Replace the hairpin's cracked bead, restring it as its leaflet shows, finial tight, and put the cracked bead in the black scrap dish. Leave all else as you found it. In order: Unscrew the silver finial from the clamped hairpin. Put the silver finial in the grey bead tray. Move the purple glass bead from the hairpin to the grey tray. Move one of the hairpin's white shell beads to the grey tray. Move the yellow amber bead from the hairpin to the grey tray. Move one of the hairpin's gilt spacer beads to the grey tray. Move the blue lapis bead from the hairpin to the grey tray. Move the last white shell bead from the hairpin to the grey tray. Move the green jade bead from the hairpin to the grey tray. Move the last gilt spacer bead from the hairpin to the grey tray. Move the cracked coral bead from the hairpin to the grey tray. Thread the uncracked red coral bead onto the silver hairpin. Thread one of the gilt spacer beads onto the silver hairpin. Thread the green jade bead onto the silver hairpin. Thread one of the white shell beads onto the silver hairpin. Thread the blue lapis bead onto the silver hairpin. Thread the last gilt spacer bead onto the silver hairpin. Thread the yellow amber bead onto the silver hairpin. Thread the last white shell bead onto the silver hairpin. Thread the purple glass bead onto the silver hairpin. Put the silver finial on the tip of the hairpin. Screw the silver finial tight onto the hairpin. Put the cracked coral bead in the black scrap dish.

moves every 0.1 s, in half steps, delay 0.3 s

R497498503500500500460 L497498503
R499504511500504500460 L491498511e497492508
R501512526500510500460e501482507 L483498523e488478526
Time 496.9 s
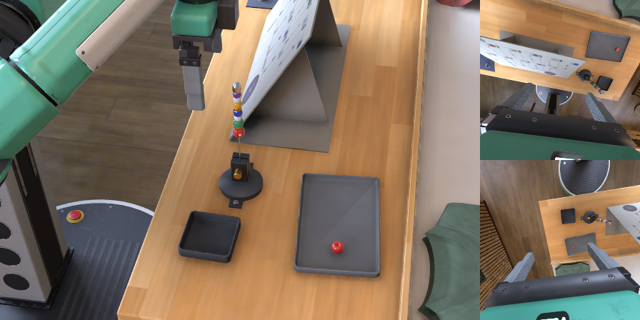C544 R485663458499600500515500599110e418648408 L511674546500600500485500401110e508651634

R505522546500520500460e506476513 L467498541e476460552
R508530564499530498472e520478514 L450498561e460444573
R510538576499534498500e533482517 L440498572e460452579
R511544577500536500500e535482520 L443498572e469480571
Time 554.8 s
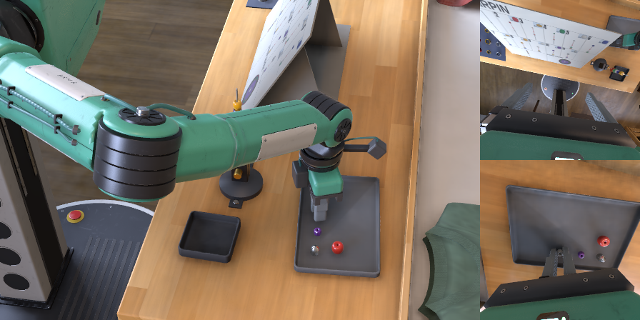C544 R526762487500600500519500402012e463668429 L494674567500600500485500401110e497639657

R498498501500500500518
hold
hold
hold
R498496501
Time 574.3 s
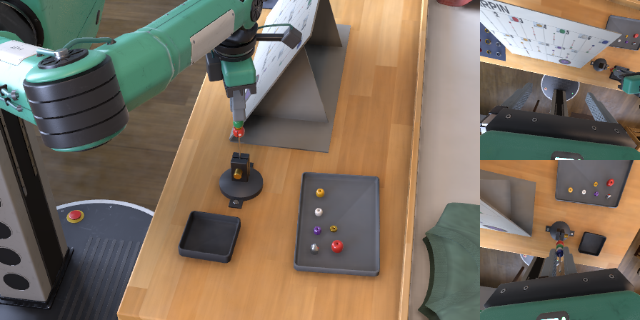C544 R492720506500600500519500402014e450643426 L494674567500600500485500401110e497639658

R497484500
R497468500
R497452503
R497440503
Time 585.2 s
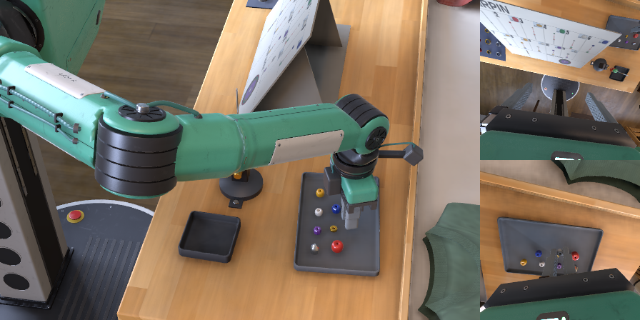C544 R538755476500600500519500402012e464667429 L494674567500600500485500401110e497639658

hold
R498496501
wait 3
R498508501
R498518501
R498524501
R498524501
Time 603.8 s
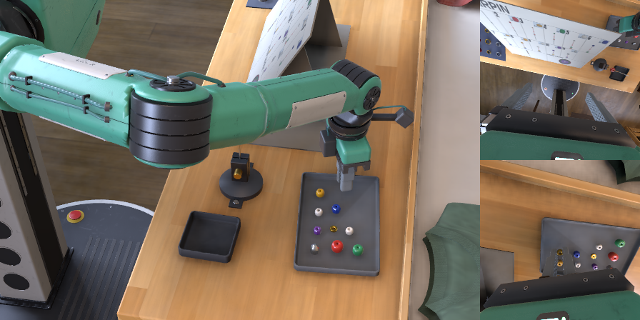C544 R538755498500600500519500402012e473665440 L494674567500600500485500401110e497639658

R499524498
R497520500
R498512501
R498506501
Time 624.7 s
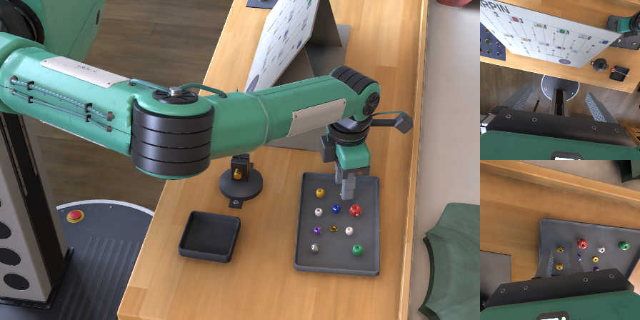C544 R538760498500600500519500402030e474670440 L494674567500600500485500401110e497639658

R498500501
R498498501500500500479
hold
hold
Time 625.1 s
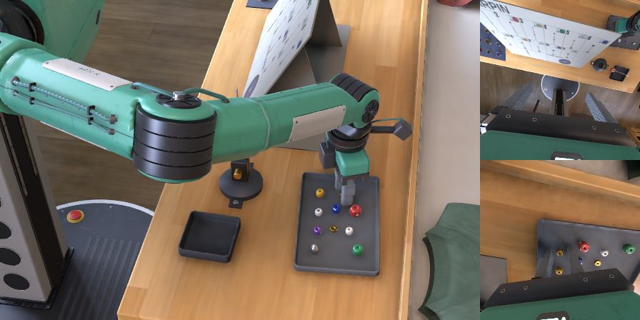C544 R538762498500600500519500402030e474671440 L494674567500600500485500401110e497639658

hold
hold
R498498501500500500497
R498498501500500500504
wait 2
R497490500
R497482500
R498472501
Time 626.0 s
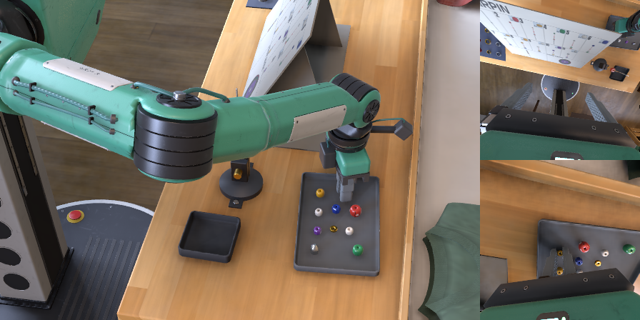C544 R538762498500600500519500402012e474671440 L494674567500600500485500401110e497639658

R496464501
R488446502e490466498
R477428504e484456493
R458416509
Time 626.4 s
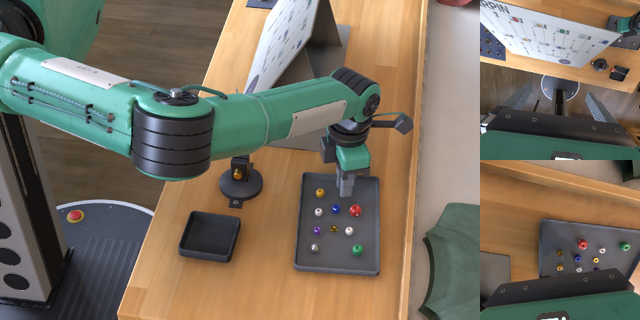C544 R538757498500600500519500402012e473669439 L494674567500600500485500401110e497639658

R442414513
R435414513
R437414512
R437414512
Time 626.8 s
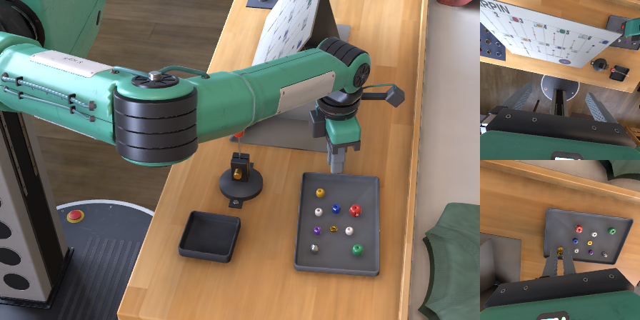C544 R530741500500600500519500402012e467658435 L494674567500600500485500401110e497639657

R435414513
R435414513e463456487
R435414513e462454490
R434412512
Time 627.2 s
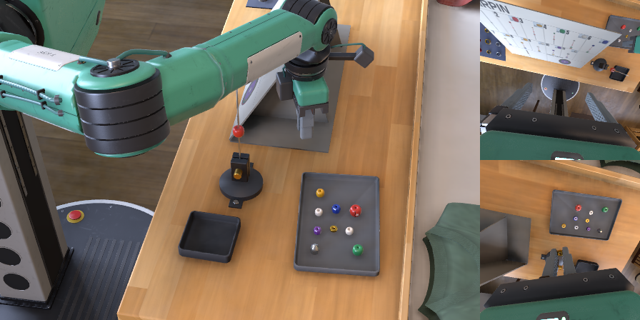C544 R517722502500600500519500402012e459649431 L494674567500600500485500401110e497639657

R432416513
R431436514
R432458513
R450486509
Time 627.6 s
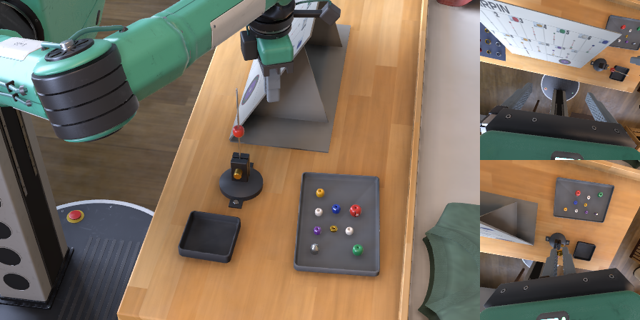C544 R503704504500600500519499402012e450640428 L494674567500600500485500401110e497639657

R471506506
R487510503
hold
hold
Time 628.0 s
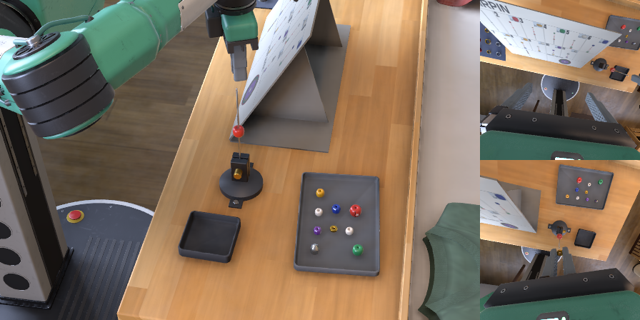C544 R492700506500600499519499402012e445638426 L494674567500600500485500401110e497639657

R497498503
R497498503502500499500
hold
R500506500
R500520500e507502505
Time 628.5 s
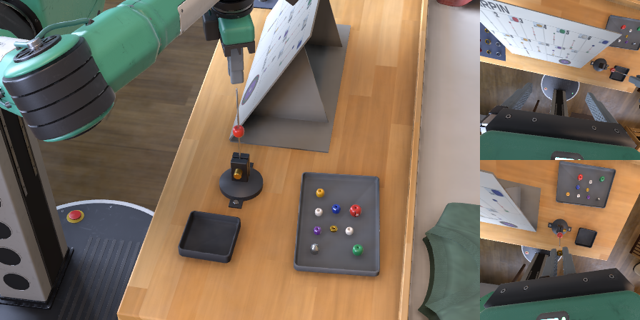C544 R492701506500600500519500402012e445639426 L494674567500600500485500401110e497639657

R500526500
R498522501
R498522501
R498526501
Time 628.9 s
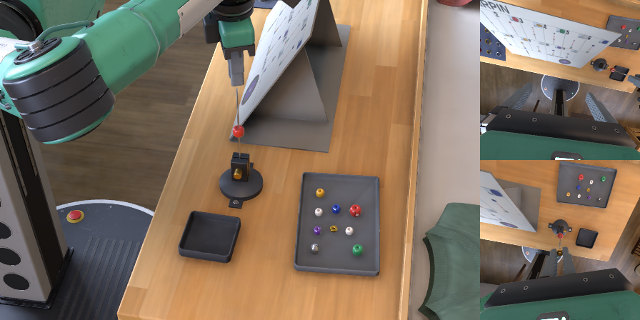C544 R492704506500600500519500402012e446639426 L494674567500600500485500401110e497639657

R498538501
R498552501
R498560501
R498560501
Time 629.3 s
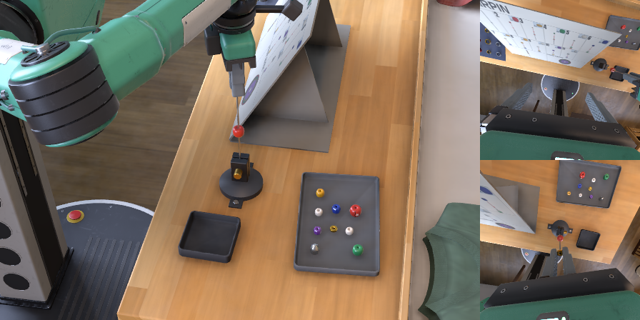C544 R492710506500600500519500402012e447642425 L494674567500600500485500401110e497639657

R498554501e517518504
R498544501
R498526501499500498518
R497510500
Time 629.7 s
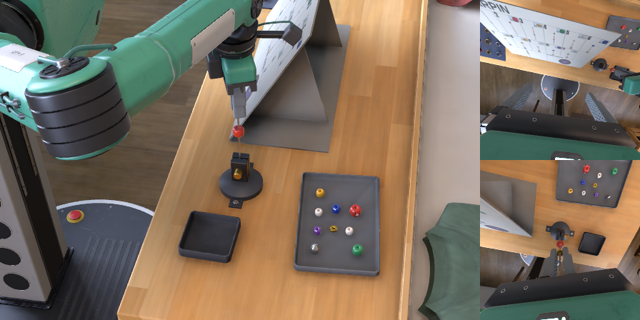C544 R492722506500600500519500402012e451647425 L494674567500600500485500401110e497639657

hold
hold
R498498501
hold
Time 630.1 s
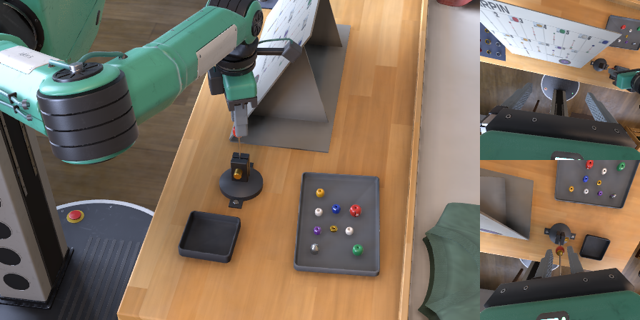C544 R492728506500600500519500402030e452648426 L494674567500600500485500401110e497639657

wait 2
R498484501
R498470501
R497452500
R497440500
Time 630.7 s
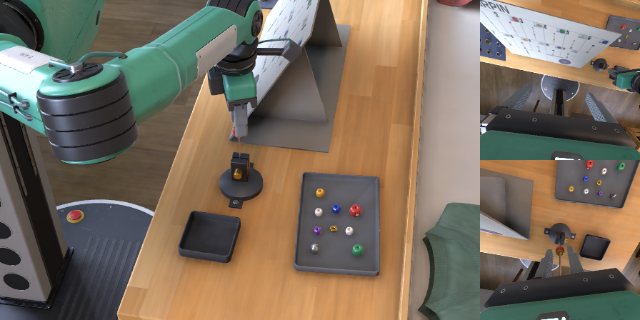C544 R492727506500600500519500402030e452648426 L494674567500600500485500401110e497639657

R497434503
R497434503
R498434501e487474506
R502438499e487474506
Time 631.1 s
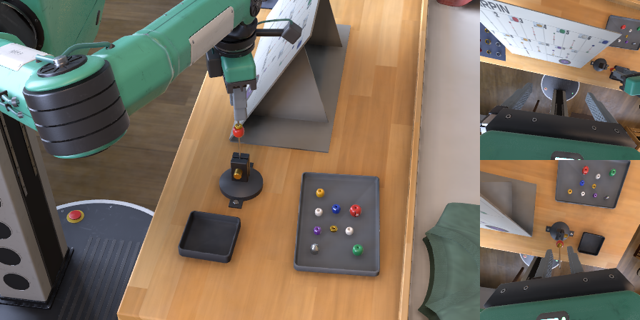C544 R492715506501600500519500402030e449644425 L494674567500600500485500401110e497639657

R515454487e492488499
R532476470e498504494
R552508453e503520492
R564536443e509532489
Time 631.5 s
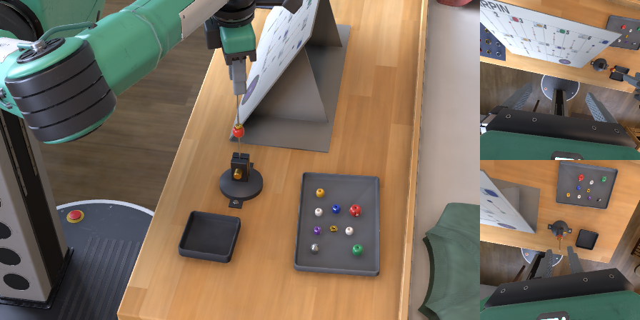C544 R494703505501600500519500402030e445639426 L494674567500600500485500401110e497639657

R568552442e515538490
R565560444500500500500e518538493
R562564447
R560566447
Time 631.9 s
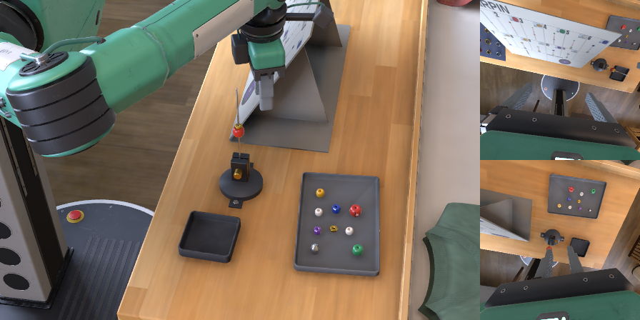C544 R507709494500600500519500402030e447645423 L494674567500600500485500401110e497639657

R560568447
R561570448
R559568449499500498500
R561568451
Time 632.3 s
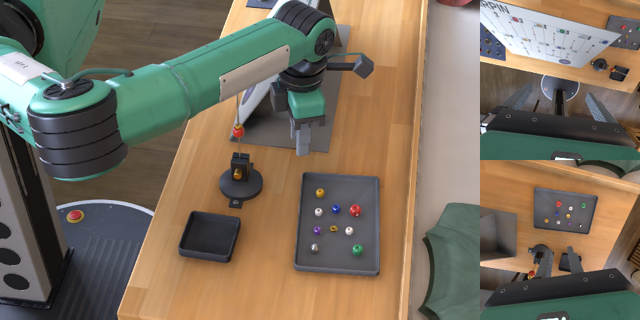C544 R520723482499600501519501402030e450653422 L494674567500600500485500401110e497639657

R559568449e534536515
R555570453e533534517
R543570464
R527568477
